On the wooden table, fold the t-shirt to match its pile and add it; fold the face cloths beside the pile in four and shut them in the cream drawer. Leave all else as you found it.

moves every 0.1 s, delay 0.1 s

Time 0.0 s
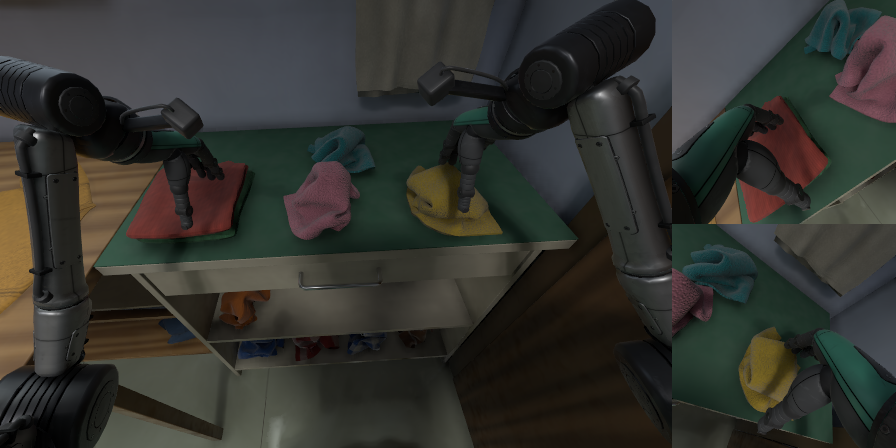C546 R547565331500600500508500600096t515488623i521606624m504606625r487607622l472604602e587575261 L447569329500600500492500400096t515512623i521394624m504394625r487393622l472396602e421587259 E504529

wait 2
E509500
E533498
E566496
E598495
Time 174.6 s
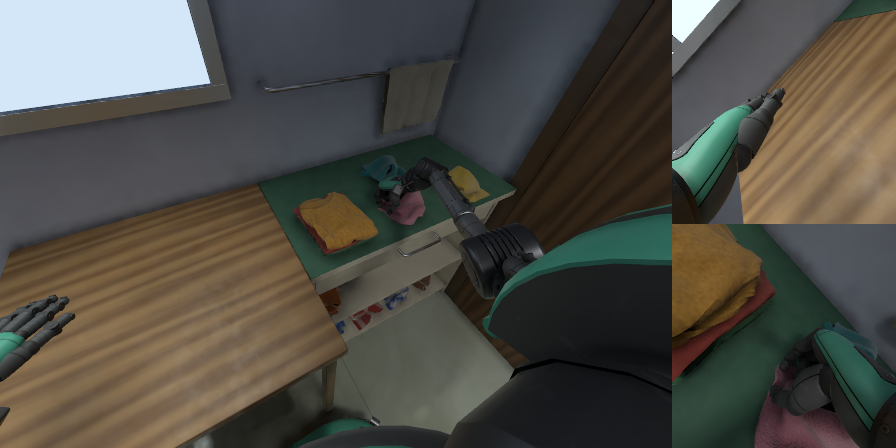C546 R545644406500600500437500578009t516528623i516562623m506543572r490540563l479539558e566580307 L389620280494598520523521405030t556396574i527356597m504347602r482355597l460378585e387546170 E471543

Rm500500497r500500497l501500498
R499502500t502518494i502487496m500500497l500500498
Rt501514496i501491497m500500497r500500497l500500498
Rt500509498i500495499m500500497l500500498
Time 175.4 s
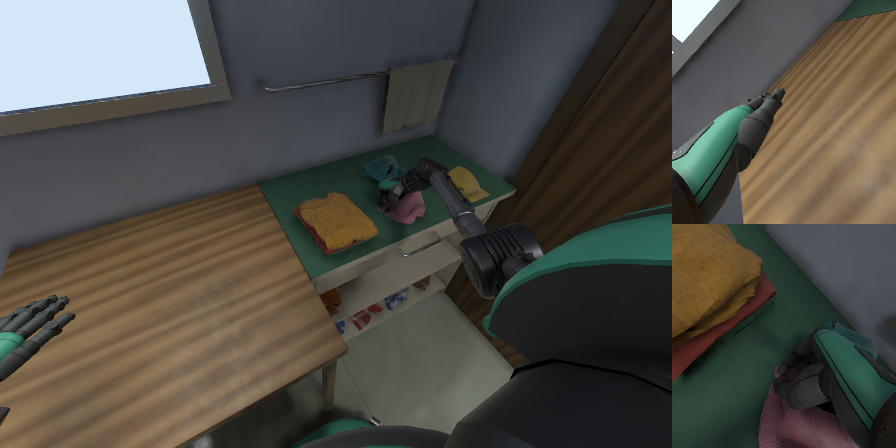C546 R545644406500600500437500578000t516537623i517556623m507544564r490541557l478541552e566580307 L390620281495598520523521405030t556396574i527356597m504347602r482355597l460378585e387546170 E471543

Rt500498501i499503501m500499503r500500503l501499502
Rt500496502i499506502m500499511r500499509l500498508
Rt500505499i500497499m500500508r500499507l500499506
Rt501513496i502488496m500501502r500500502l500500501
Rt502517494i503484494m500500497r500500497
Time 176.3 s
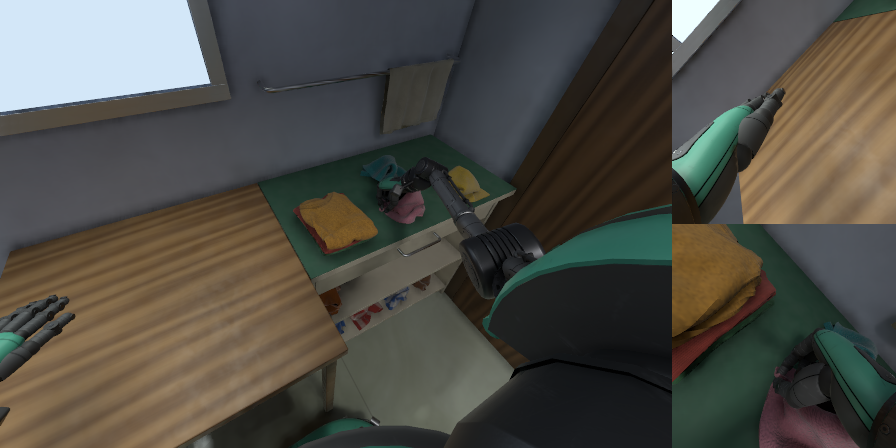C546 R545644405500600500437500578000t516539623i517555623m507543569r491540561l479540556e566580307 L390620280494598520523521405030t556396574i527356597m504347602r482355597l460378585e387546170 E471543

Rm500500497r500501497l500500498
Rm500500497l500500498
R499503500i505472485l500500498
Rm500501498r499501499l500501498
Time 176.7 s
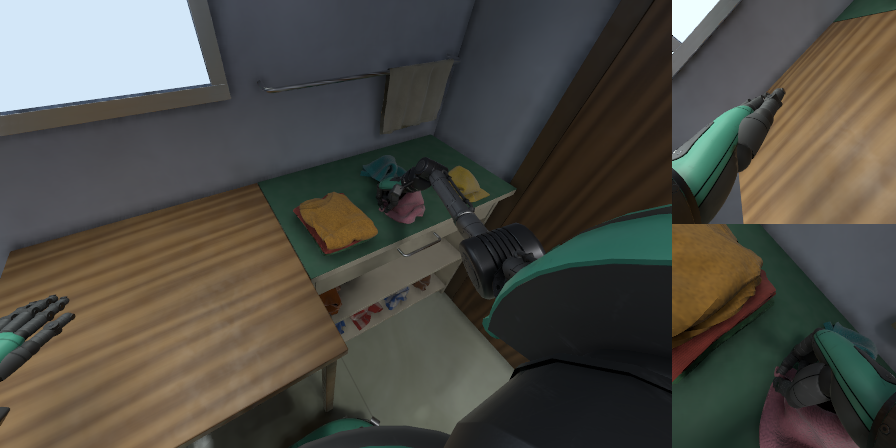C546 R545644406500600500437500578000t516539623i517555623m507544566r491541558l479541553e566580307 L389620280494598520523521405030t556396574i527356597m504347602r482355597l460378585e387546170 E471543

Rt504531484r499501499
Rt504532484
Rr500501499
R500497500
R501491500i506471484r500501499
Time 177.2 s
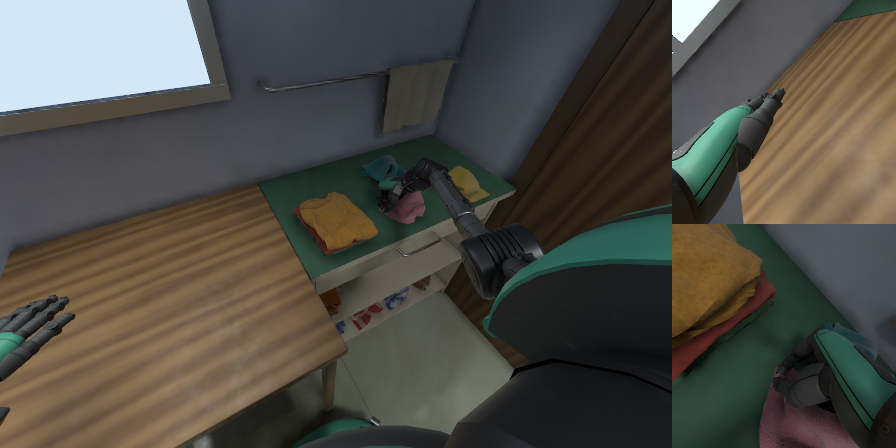C546 R545644405500600500437500578000t516539623i517554624m507545563r490542556l478542551e566580307 L389620280494598520523521405030t556396574i527356597m504347602r482355597l460378585e387546170 E471543

R502484500
R503476499t504532483
R504471498t504533483
R506470498501500501500
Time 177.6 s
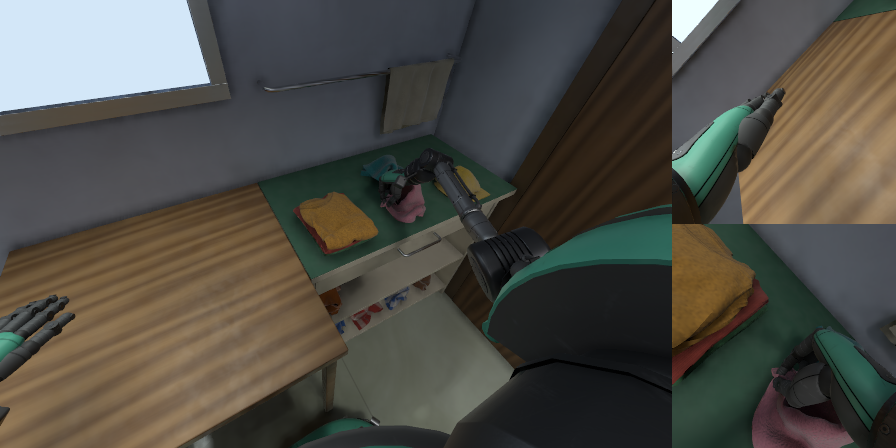C546 R546636405500600500437500578000t516539623i516554624m507545563r490543556l478542551e569581305 L390620280495598520523521405030t556396574i527356597m504347602r482355597l460378585e387546169 E471543

R508471497501500502500
R509471497501500502500i506471483
R510471497502500502500
R511472497
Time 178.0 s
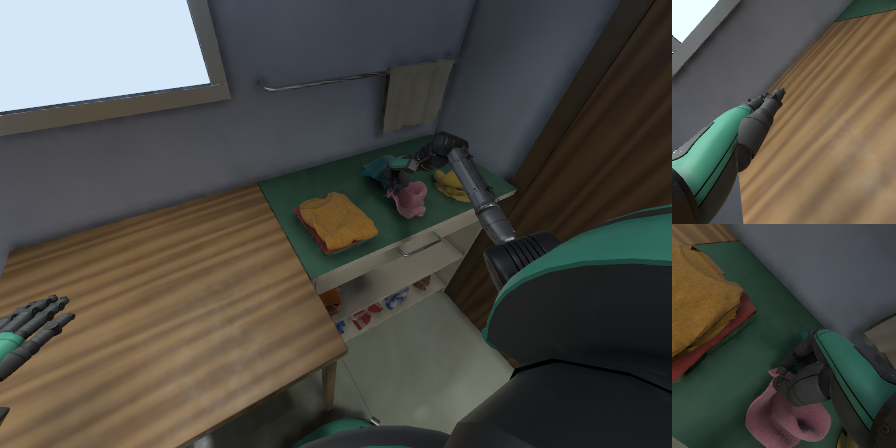C546 R550623404498600503438497578000t516539623i517554624m507545563r490543556l478542551e574580303 L389620280495598520523521405030t556396574i527356597m504347602r482355597l460378585e387546169 E471543

R511472496501499502500
R509472495502499502500
R508472495502500502500
R506471495502500502500
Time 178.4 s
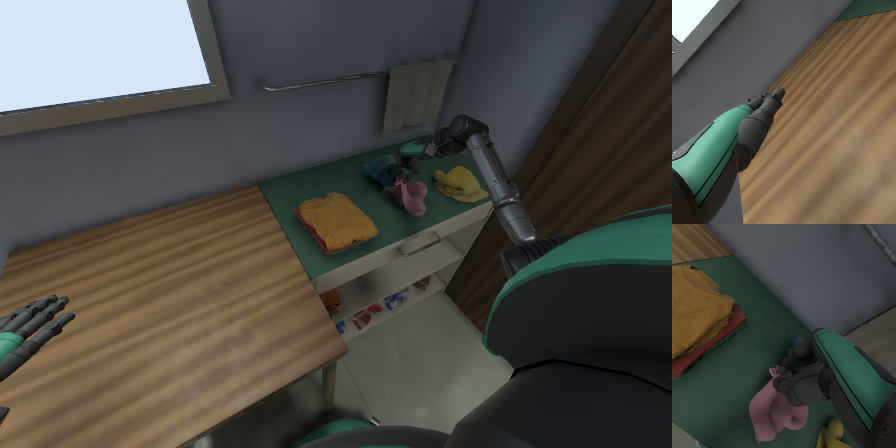C546 R554611402495600506437492577000t516540623i517554624m507545563r490543556l478542551e580579301 L389620280495598520523521405030t556396574i527356597m504347602r482355597l460378585e387546169 E471543

R505471494502500502500
R503471494502500502500
R503471494502500502500
R503471494503500503500
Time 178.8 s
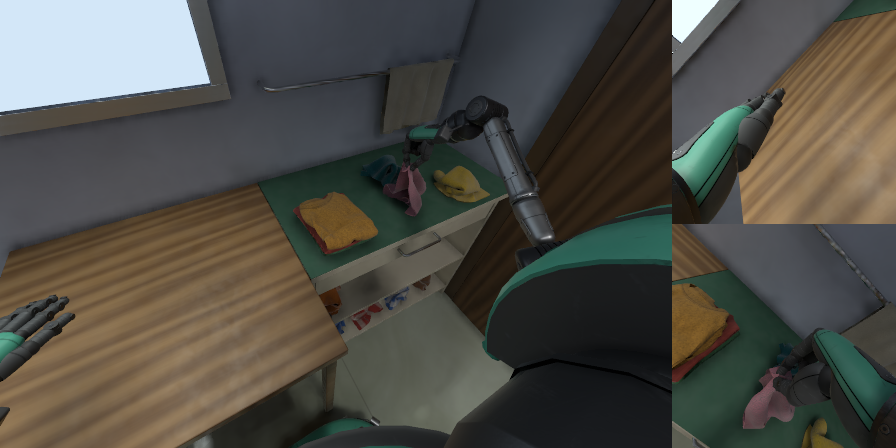C546 R555598400492599509438488577000t516540623i517554624m507545563r490543556l478542551e584578299 L389620280495598520523521405030t556396574i527356597m504347602r482355597l460378585e387546169 E471543

R503471494503500503500
R503471493503500502500
R502470493503500502500
R501470494503500503500
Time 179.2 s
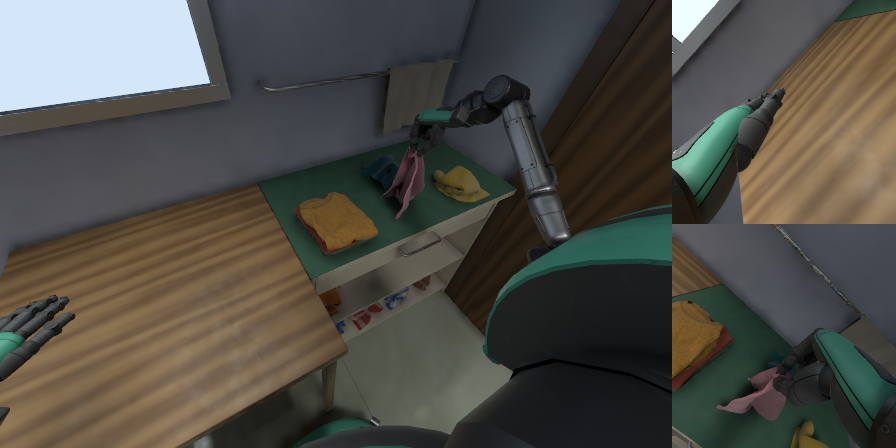C546 R557586397489598514438482577000t516540623i517554624m507545563r490543556l478542551e587577298 L389620280495598520523521405030t556396574i527356597m504347602r482355597l460378585e387546169 E471543

R501470494502500503500
R500471493502499502500
R499474493503499502500
R499479495502500502500
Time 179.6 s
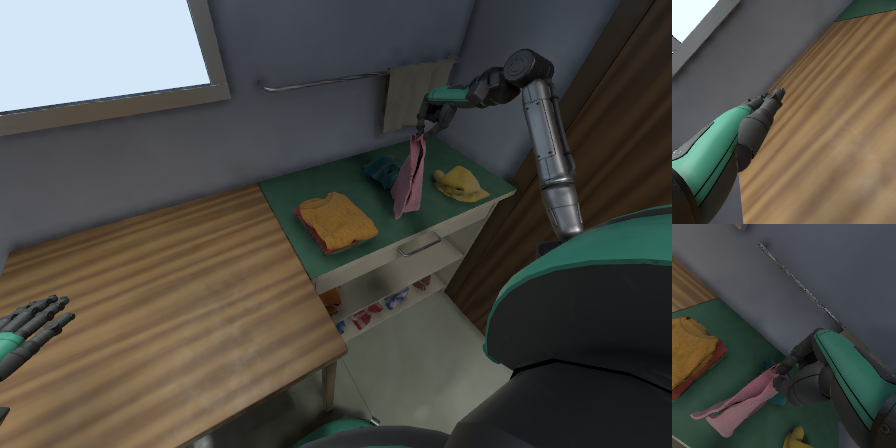C546 R557573395485597518439476575000t516540623i517554624m507545563r490543556l478542551e589575298 L389620280494598520523521405030t556396574i527356597m504347602r482355597l460378585e387546169 E471543

R500487497
R500494499
hold
hold
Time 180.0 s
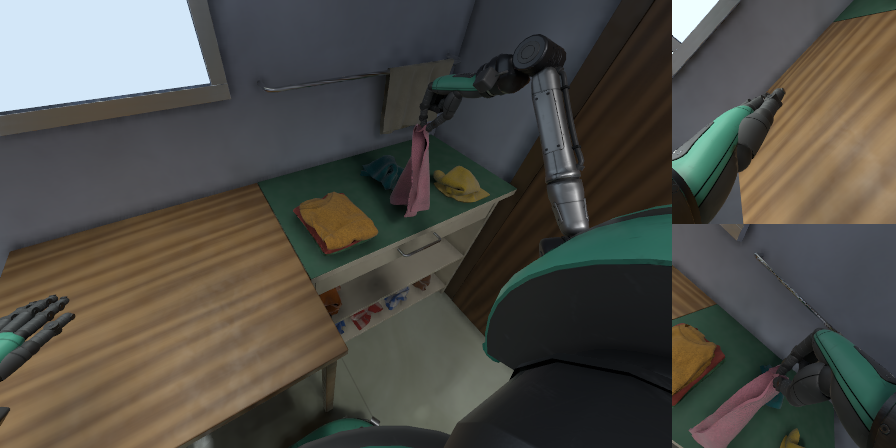C546 R556568393484597519439475575000t516540623i517554624m507545563r490543556l478542551e589574299 L389620280494598520523521405030t556396574i527356597m504347602r482355597l460378585e387546169 E471543

hold
hold
R500500499501500500500
hold
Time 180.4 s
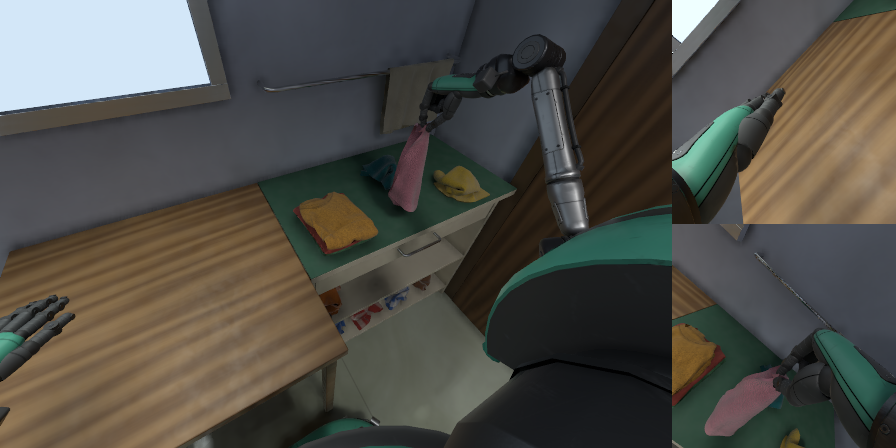C546 R556568393484597519439475575000t516540623i517554624m507545563r490543556l478542551e589574299 L390620280494598520523521405030t556396574i527356597m504347602r482355597l460378585e387546169 E471543

R500500500
hold
hold
hold
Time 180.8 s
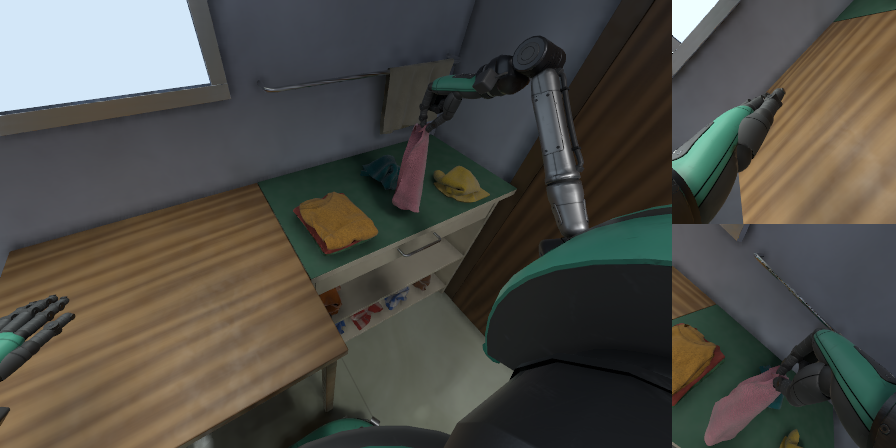C546 R556568393484597520439474575000t516540623i517554624m507545563r490543556l478542551e589574299 L389620280494598520523521405030t556396574i527356597m504347602r482355597l460378585e387546169 E471543

hold
hold
hold
hold
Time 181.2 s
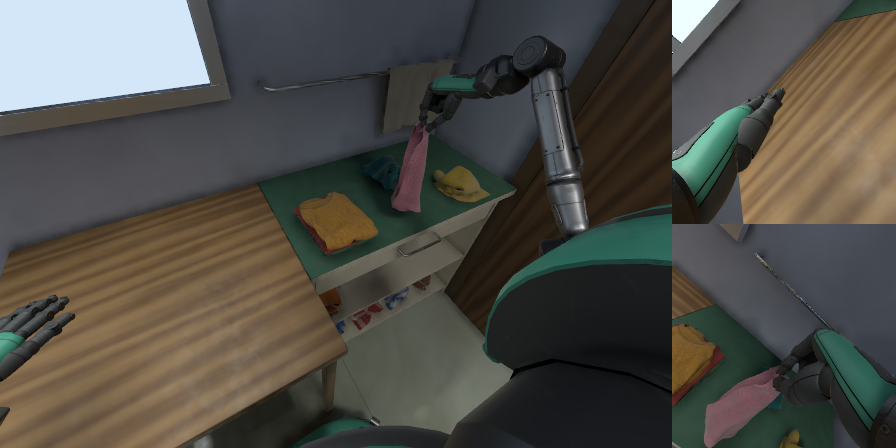C546 R556568393484597520439474575000t516540623i517554624m507545563r490543556l478542551e589574299 L389620280494598520523521405030t556396574i527356597m504347602r482355597l460378585e387546169 E471543

hold
hold
hold
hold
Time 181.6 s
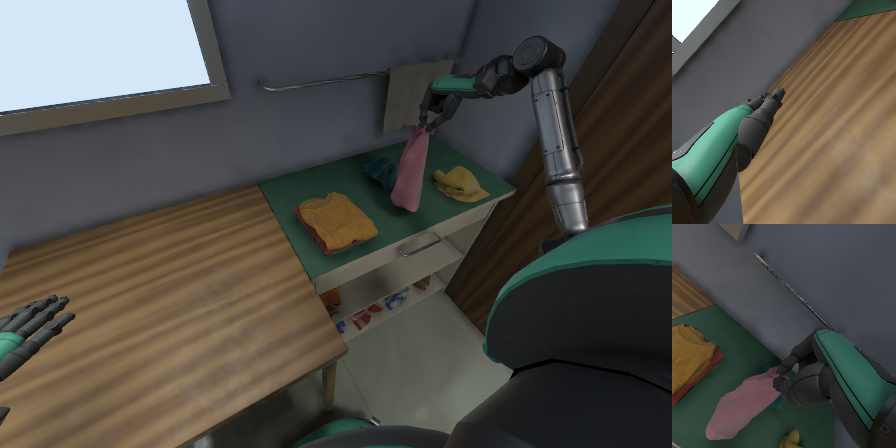C546 R556568393484597520439474575000t516540623i517554624m507545563r490543556l478542551e589574299 L389620280494598520523521405030t556396574i527356597m504347602r482355597l460378585e387546169 E471543

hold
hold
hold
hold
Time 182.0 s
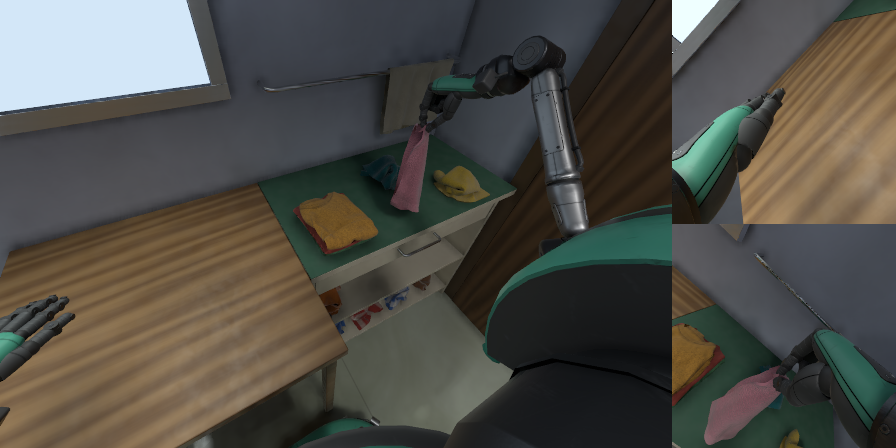C546 R556568393484597520439474575000t516540623i517554624m507545563r490543556l478542551e589574299 L389620280494598520523521405030t556396574i527356597m504347602r482355597l460378585e387546169 E471543

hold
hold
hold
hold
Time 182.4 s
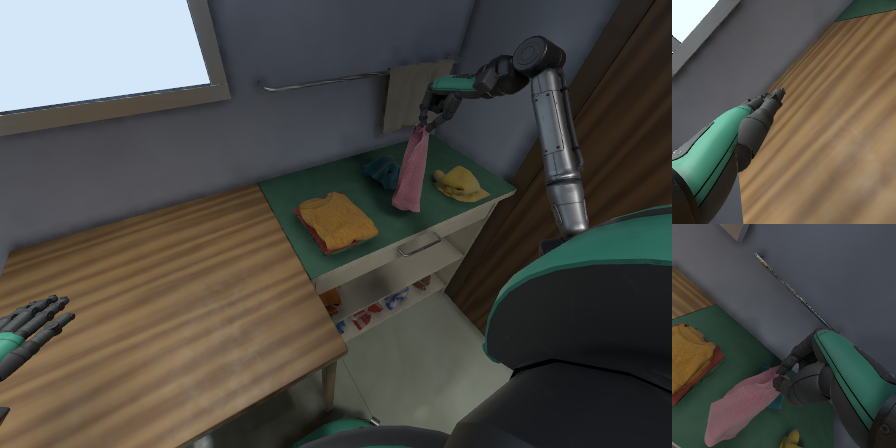C546 R556568393484597520439474575000t516540623i517554624m507545563r490543556l478542551e589574299 L389620280494598520523521405030t556396574i527356597m504347602r482355597l460378585e387546169 E471543

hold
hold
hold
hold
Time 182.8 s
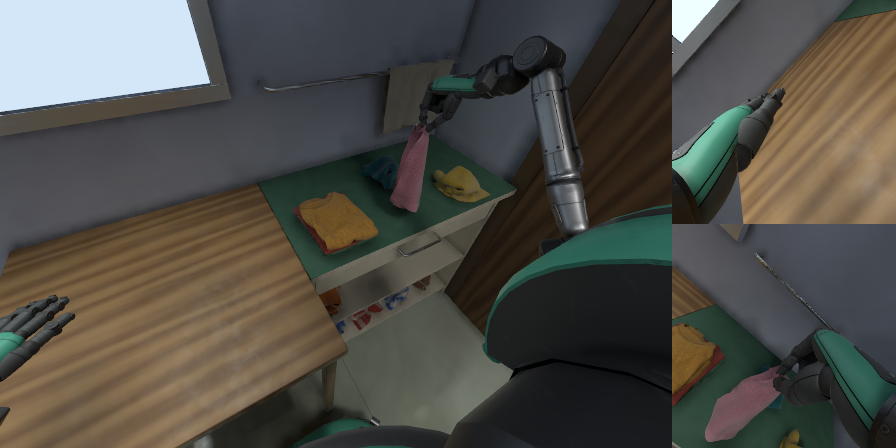C546 R556568393484597520439474575000t516540623i517554624m507545563r490543556l478542551e589574299 L389620280494598520523521405030t556396574i527356597m504347602r482355597l460378585e387546169 E471543

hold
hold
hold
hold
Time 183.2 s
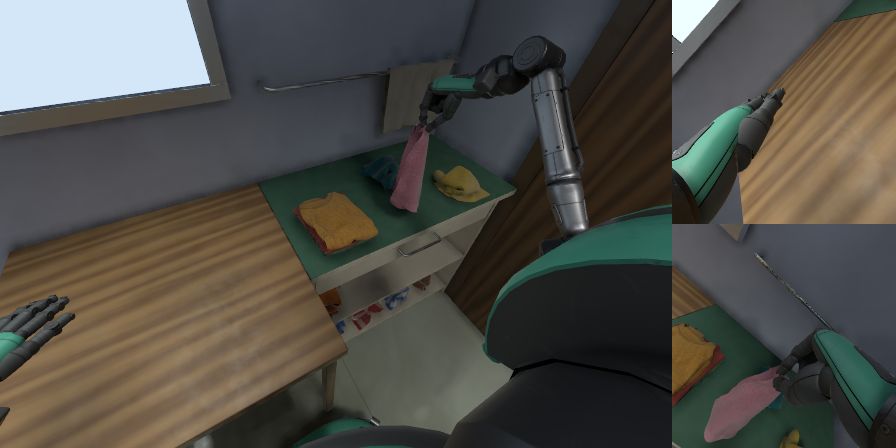C546 R556568393484597520439474575000t516540623i517554624m507545563r490543556l478542551e589574299 L389620280494598520523521405030t556396574i527356597m504347602r482355597l460378585e387546169 E471543

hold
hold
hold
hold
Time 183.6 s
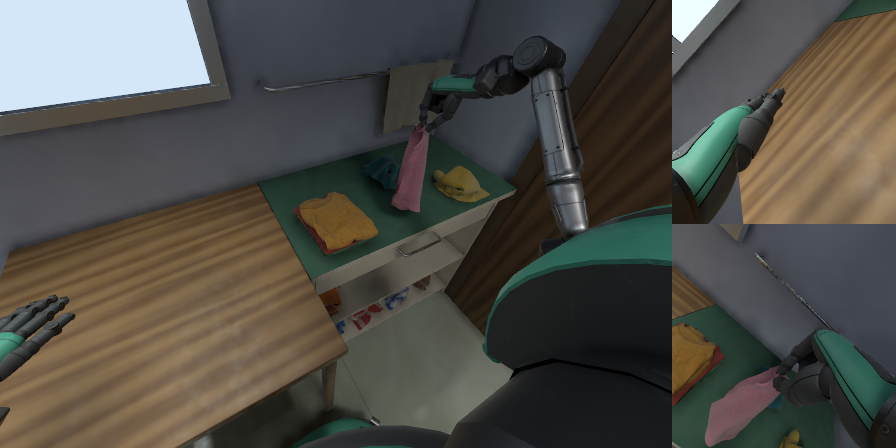C546 R556568393484597520439474575000t516540623i517554624m507545563r490543556l478542551e589574299 L389620280494598520523521405030t556396574i527356597m504347602r482355597l460378585e387546169 E471543

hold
Lt501501501i500501501
Lt512511507i498508508m500504504r501501502
Lt522539525i497515515m500515513r502509509l502502502
Lt509569541i495530523m499531520r503519516l505507508
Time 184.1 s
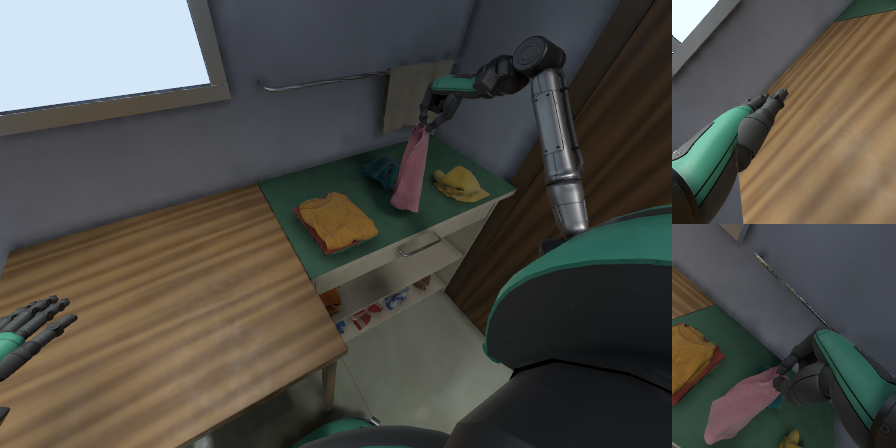C546 R556568393484597520439474575000t516540623i517554624m507545563r490543556l478542551e589574299 L389620280494598520523521405032t562402578i526361602m504349604r482356598l460378586e387546169 E471543

Lt471589544i496530519m499534516r504525517l509514514
Lt444577529m500530511r504527515l510515513
Lt449552509m500518504r502519509l507510508
Lt474526498r501512505l503506504
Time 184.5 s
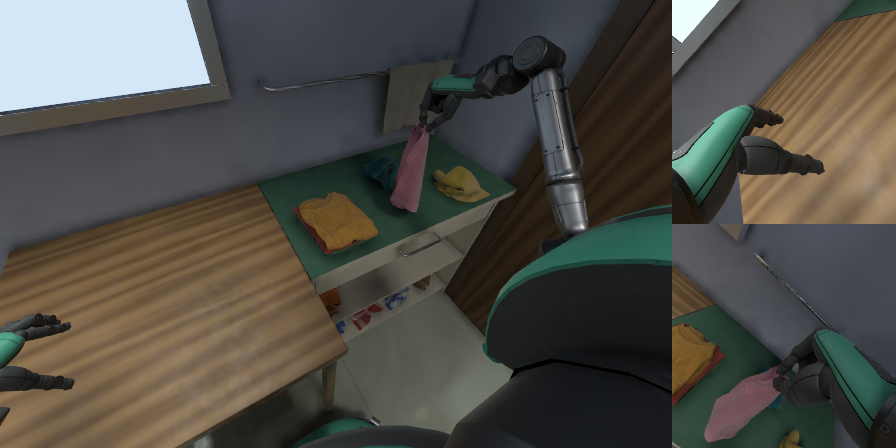C546 R556568393484597520439474575000t516540623i517554624m507545563r490543556l478542551e589574299 L390620280494598520523521405089t535495626i521395624m504388625r487385619l470393600e387546169 E471543

Lt488511497
R500495499 L500499500
R501486497501499501500 L500496500501502500500
R501476495502498503500 L499493501503503500500l501500500
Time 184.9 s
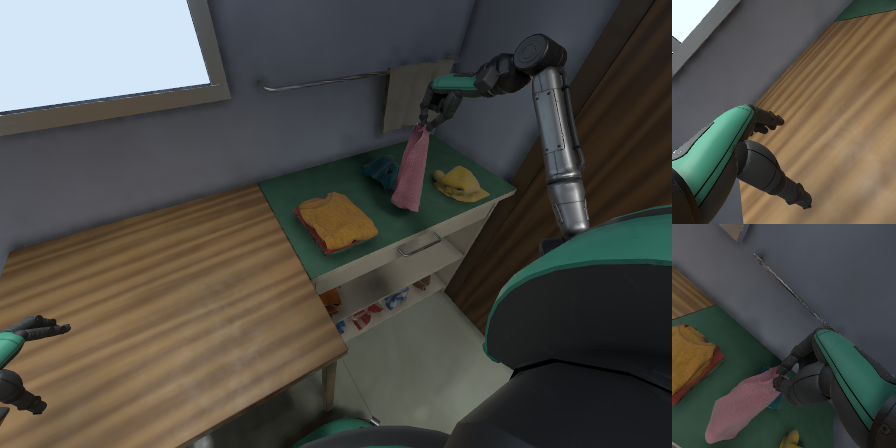C546 R556567393484597520439474575000t516540623i517554624m507545563r490543556l478542551e589574299 L390620280495598520523521405096t516512623i521396625m504394625r487393622l471396602e387546169 E471543

R499468492503498503500 L499491501504504501500
R498463490504498503500 L499490501504505501500
R496463489504497504500 L500489501504505500500
R494466489504497504500 L500489501504505500500
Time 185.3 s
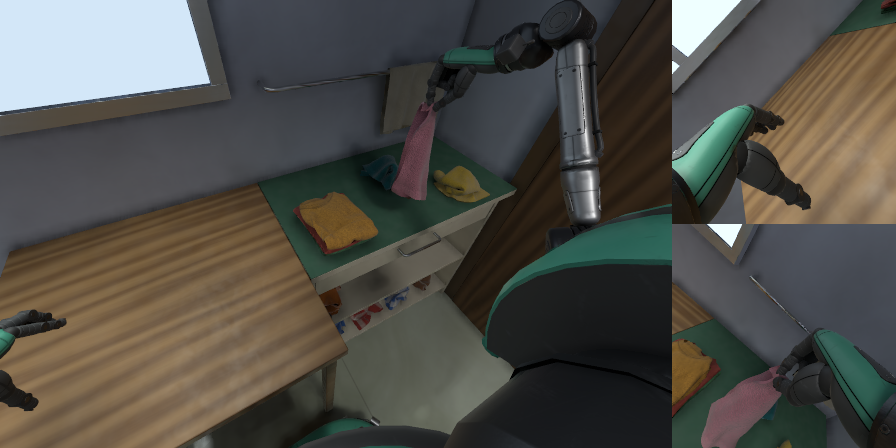C546 R556553390479595524438468572000t516540623i517554624m507545563r490543556l478542551e590571301 L389616281495596526516527405096t516512623i521396625m504394625r487393622l472396602e386540169 E471543

R493470488504498503500 L500489501504505500500
R492473487504498503500 L500490500504505500500
R492476487503497504500 L501489500504505500500
R490479487503497504500 L501490499505506500500t500499500i500501500r500502500l500501501
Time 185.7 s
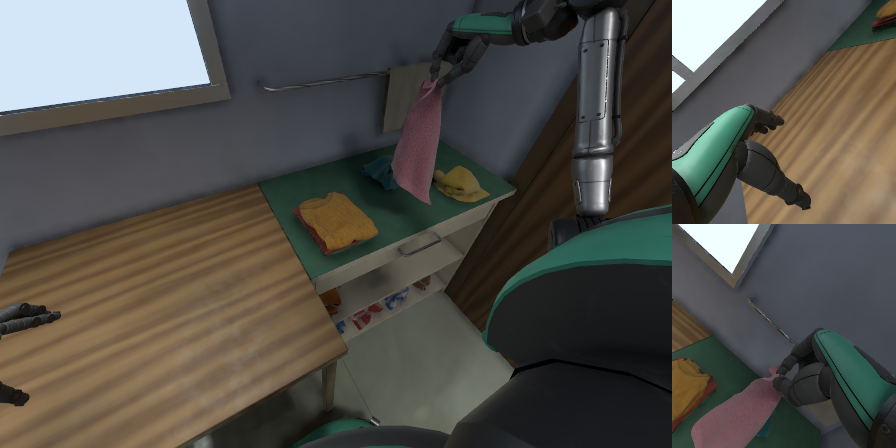C546 R552540385473592529437460567000t516540623i517554624m507545563r490543556l478542551e590569302 L389611282497595532509532406096t516512623i521396625m504394625r487393622l472396602e386532170 E471543

R488481485503497503500 L501490499505507500500t500494502i500503501m500502500
R486484485502497503500 L501490499505506499500t499497501i500501500m500504500r500503500l500502502
R487488487502498502500 L501492499504505499500
R488491488502498502500 L501494499503504500500
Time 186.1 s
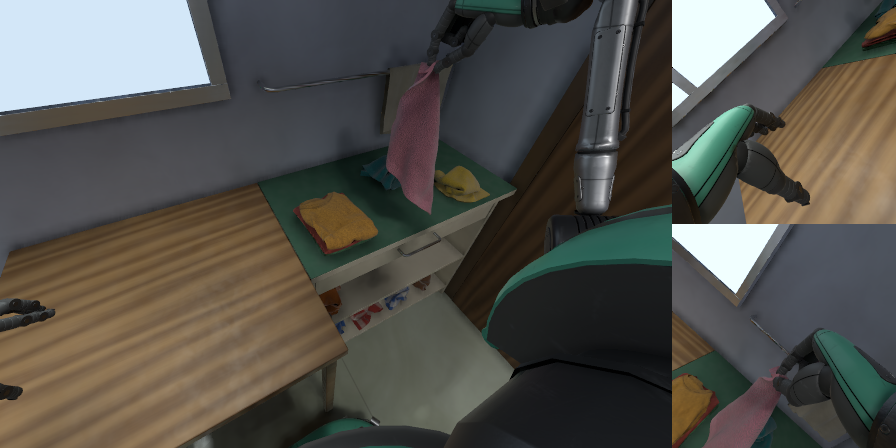C546 R547533379468589531437455563000t516540623i517554624m507545563r490543556l478542551e589569303 L390607282500592538501538408096t515508624i521400626m504396625r487396622l472397603e387530168 E471543

R490492489 L501495499503504500500
R489492489501499502500e494503502 L502494500503504499500t500498500i500498499m500502500r500502500l500501501
R488492489501498502500 L502494500503504499500t500493501i500497499
R487493488501498502500 L502495499503504500500t500499500i500495499r500501500l500498499
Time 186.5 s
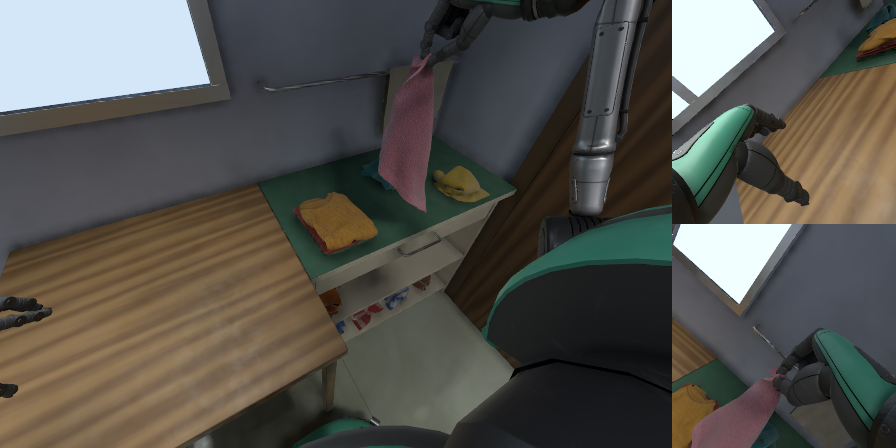C546 R542529374465588533437452561000t516540623i517554624m507545563r490543556l478542551e588570303 L391604282504590543495543410092t515507624i521403627m504398625r488398622l472398604e388532165 E471543

R486493488 L502495499503504500500t500497501m500501500r500503500l500502501
R482492485502498502500 L503493500504505499500t500490501i500501500m500504500
R476490480502497503500 L504492499505506499500t500499500i500502500m500503500r500503500
R472491477502497503500e496503501 L504492499506507499500t500500499i500503500m500503500r500503500l500502501e503506495
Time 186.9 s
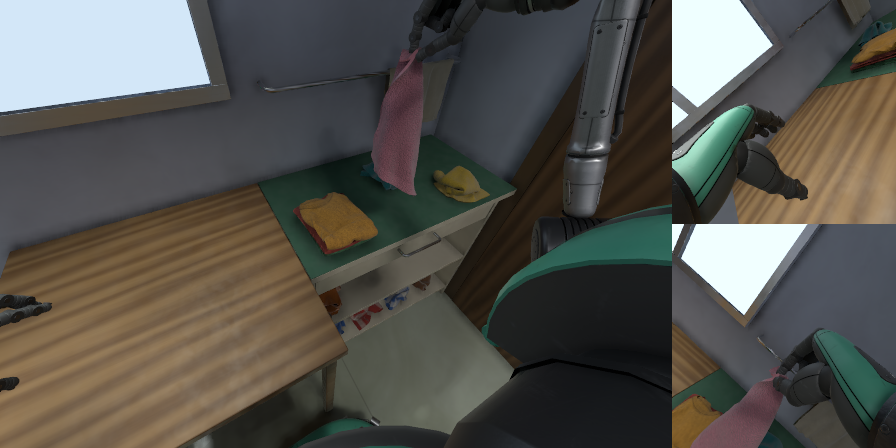C546 R534526368462586534436449558000t516540623i517554624m507545563r490543556l478542551e586571304 L392602282508588547489548413084t515499626i521401626m504401625r488401622l472400605e389534164 E471543

R471491477503497503500e493503502 L504492499506507499500i500502499m500502500
R470494479503497503500e491505503 L504492500506507500500t500499499i500502499m500503500r500503500
R471496481502497503500e491505503 L504494500505508499500t501500500i500501500m500501500r500503500l500502501
R471498482501497502500e492503503 L504495500504507499500t500489501i500504501m500504500l500504502
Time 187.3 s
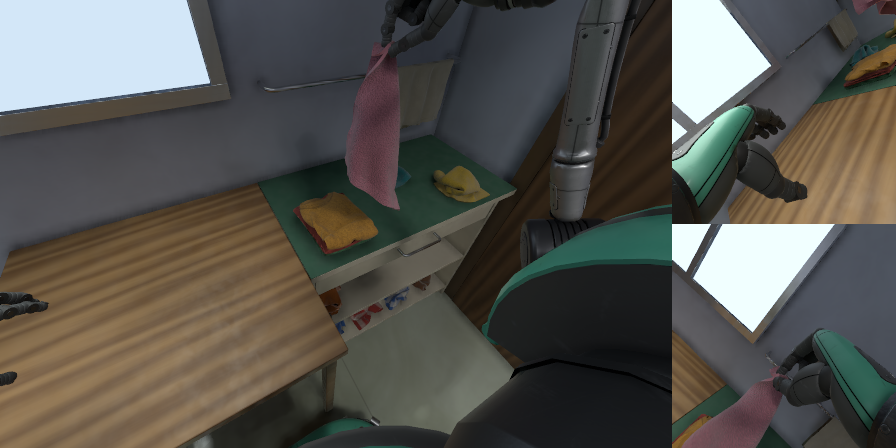C546 R521523359457583536436444553000t516540623i517554624m507545563r490543556l478542551e584572305 L394598282513583554480555419082t515501624i521404625m504404625r488404622l472402605e390535162 E471543

R471498484501498501500 L505495501503505499500t500498500i500503500m500503500l500499500
R472499484500498501500 L504496501503504499500t500495500i500502500m500501500r500502500l501503501
R472500484500497501500 L504496500503504499500t500486500i500507500m500504500r500503500l501503501
R471500484 L505496500503504499500t500501500i500502500m500502500
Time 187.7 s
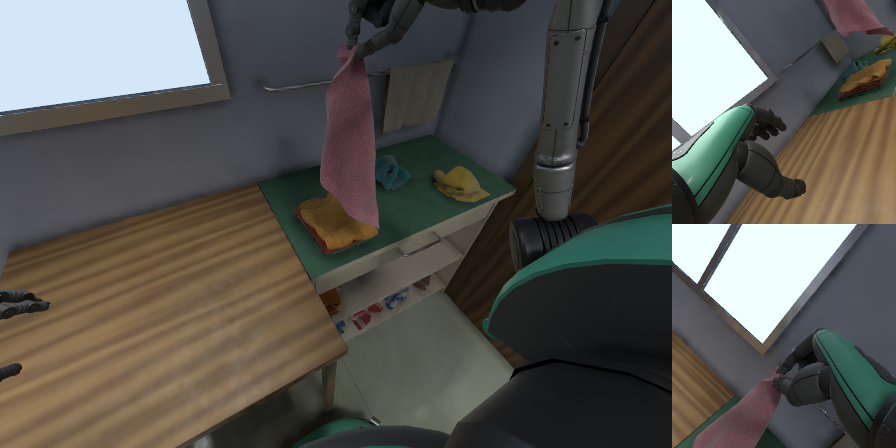C546 R509522351454582535435443551000t516540623i517554624m507545563r490543556l478542551e581572306 L396596282519580556475560424074t515496625i521407626m504407625r488407622l473406607e389536163 E471543

R471501484500498500500 L505496501502504498500t500497500i500502500m500503500r500503500l499501500
R471501484500497500500 L505496502502504499500t500507499l499499500
R471501485 L505497501502504499500t500504499i500498499r500500499l499499500
R471502485500498500500 L504497501503504499500t500502500r500501500
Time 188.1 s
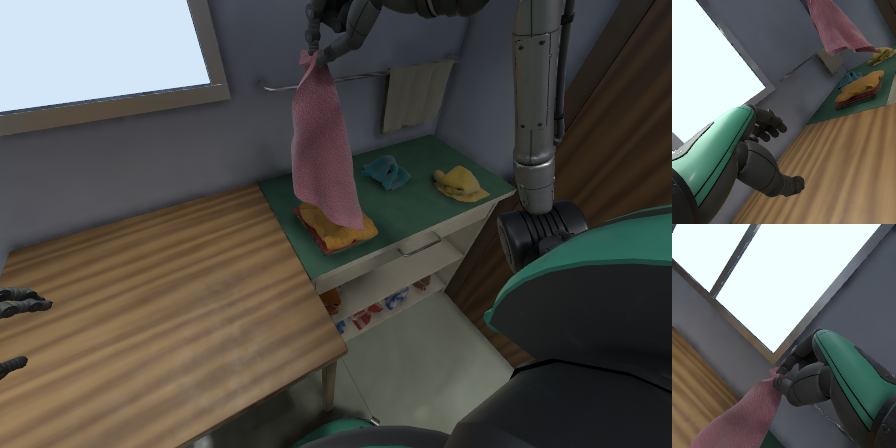C546 R496523344453582533434443548000t516540623i517554624m507545563r490543556l478542551e577570309 L399594282524578558471563428069t515493625i521410626m504410625r488410622l473410609e389536164 E471543

R470503485500497500500 L505497501503505499500t500494500i500502500m500502500r500502500l500501500
R469503485e481500507 L505497501502504499500t500498500m500503500
R469504486500498501500e479501506 L505498502502504499500t500495500i500505501m500502500r500503500
R469505486500497501500 L505498502503504498500t501487499i500509500m500504500l500501500
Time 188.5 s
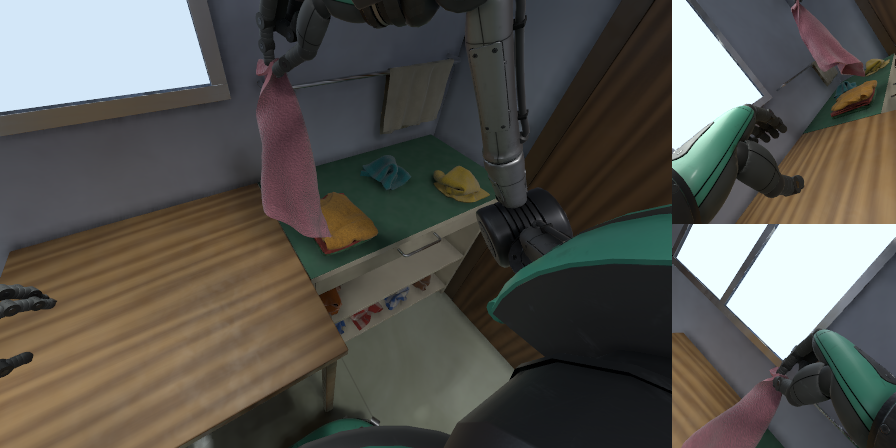C546 R483524338453582532432443546000t516540623i517554624m507545563r490543556l478542551e570569313 L401593283528575559468566432065t515492625i521412626m504412625r488411622l473411609e388536165 E471543

R469506486501497500500 L505499502503504498500t500499500i500499500m500501500r500503500
R469507486501498500500 L506499501502504499500t500493500i500503500m500504500l500502500
R468508487500498500500 L506499501502504499500t499506500i500500499r500503500l500502500
R472508489500498500500 L505499502502504499500i500501500m500501500r500501500l500501500
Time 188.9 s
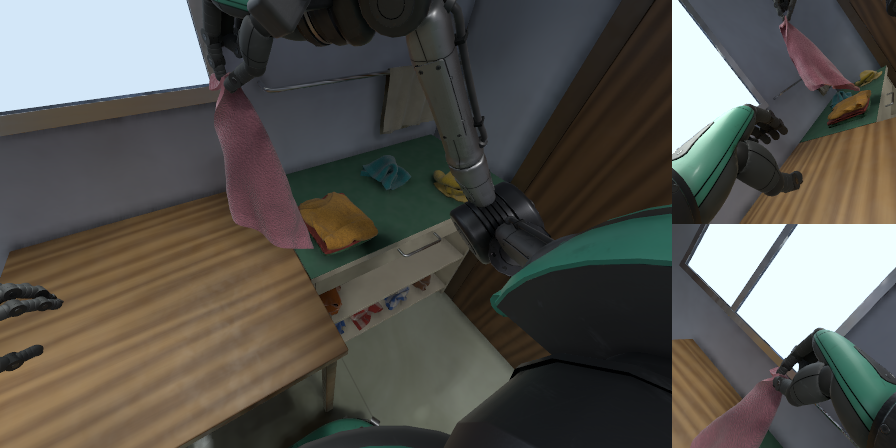C546 R469527332452582530431443544000t516540623i517554624m507545563r490543556l478542551e562569315 L404593284534572560465569436055t515485625i521415626m504415625r488414622l473413609e387537168 E471543

R479506491500498501500 L504499502502503499500t500506500
R487504495 Lt500503500i500499500
hold
hold
